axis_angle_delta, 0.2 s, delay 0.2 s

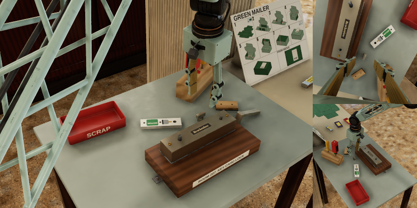R 838 493 115, 7 4 -100, -21 98 2, 76. Base. Camera 241 -161 778, 42 66 -63, 84 -54 0

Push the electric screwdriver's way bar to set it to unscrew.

position: 0.5 4.1 3.2; rotation: 0.13 -0.36 0.92 16.0
base: 0.0 0.0 0.0
